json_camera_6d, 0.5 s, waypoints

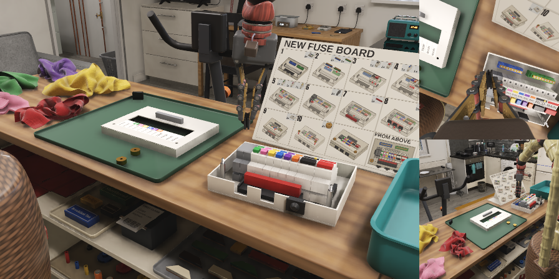R 89 -68 944, -6 89 45, 98 13 -12, 11. Base. Camera 480, 0 -91 -42
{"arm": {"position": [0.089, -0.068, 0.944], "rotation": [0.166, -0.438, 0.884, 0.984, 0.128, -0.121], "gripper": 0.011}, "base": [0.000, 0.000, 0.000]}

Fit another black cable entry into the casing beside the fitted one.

{"arm": {"position": [0.115, -0.014, 0.813], "rotation": [-0.700, -0.389, 0.600, 0.708, -0.269, 0.653], "gripper": 0.000}, "base": [0.000, 0.000, 0.000]}
